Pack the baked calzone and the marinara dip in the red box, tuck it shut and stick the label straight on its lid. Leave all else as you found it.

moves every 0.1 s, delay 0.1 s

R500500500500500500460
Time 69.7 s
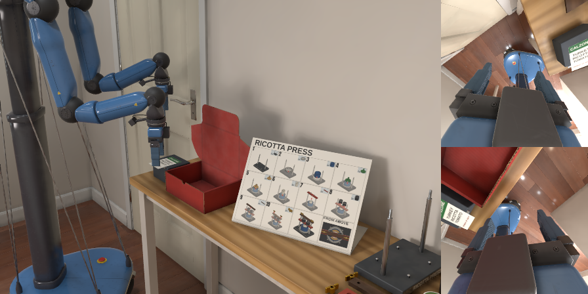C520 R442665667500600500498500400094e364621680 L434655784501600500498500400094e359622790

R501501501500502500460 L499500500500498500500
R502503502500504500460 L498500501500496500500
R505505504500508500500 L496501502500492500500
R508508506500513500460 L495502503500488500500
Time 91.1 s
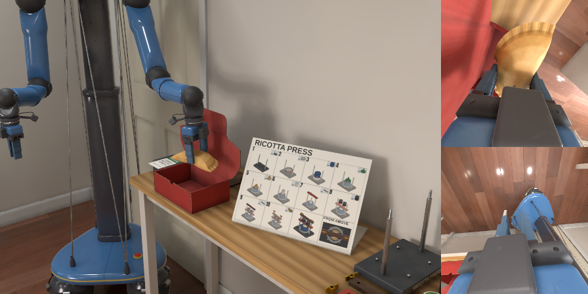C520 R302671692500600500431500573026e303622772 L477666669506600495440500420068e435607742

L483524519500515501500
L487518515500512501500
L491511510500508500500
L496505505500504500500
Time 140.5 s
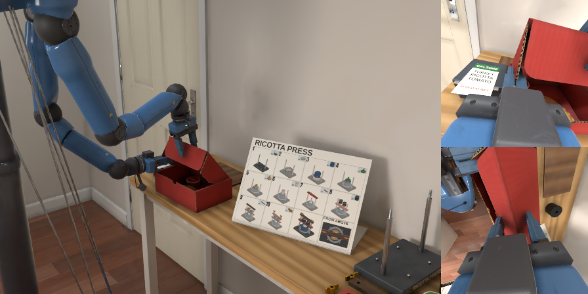C520 R469663682515598512576481563048e415617610 L450677703577507564564498423006e343625679

hold
L500500499501500500516
hold
hold
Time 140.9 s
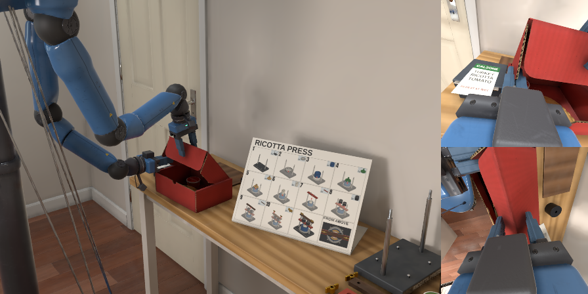C520 R469663682515598512575480563047e415617610 L450677703577507564564499423006e343625679

hold
hold
hold
R500501500501501499500 L497500498
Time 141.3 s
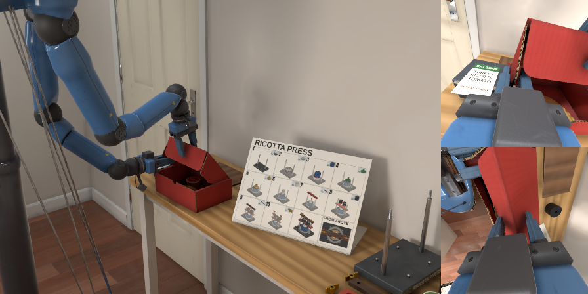C520 R469663682515598512575480563047e415617610 L450677703577507564564499423022e343625679

R500502499 L492499495
R498505498502500497500 L485498489
R496509496505500494500 L476497483
R493513494508501490500 L470495484
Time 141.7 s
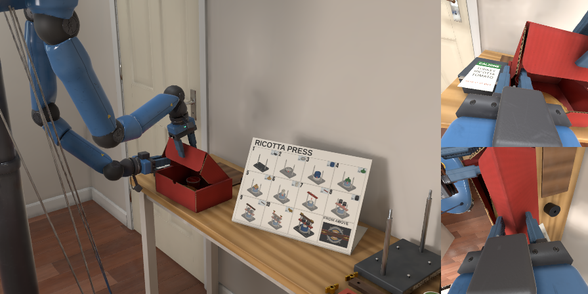C520 R468664681519597515575476562047e413618608 L445677699577507564564499423022e340624680

R492517493510501487500 L466491493500500500500
R491521493511500486500 L468488504500500501523
R492521494511500486500 L473488516501499502500
R493520495511500486500 L484492523504498505500
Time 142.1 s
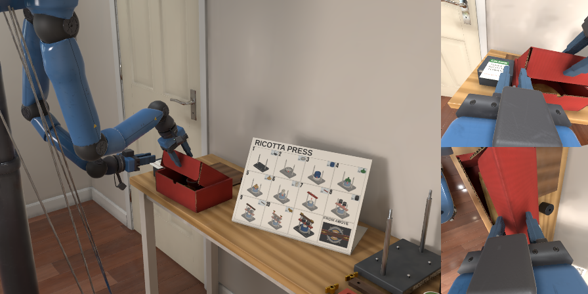C520 R465671678537588530568453556047e403623595 L431673698577508564564500423022e329622687

R495519495511500487500 L499498525506498509500
R496516496509500489500 L508502522507498513500
R497511497507500492500 L510502518507499515500
R497507498503500497509 L509502513507501515500
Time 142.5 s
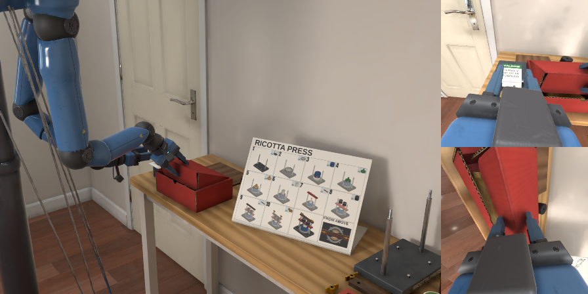C520 R463678676552575542557434548047e395625583 L431672708573514567565517426045e322621685

R498504498499500502500 L506501509507503515500
R497502498496501506519 L504500506506504516500
R496502497493501509500 L502499504505505516500
R495501497491500511514 L501498502505506515500
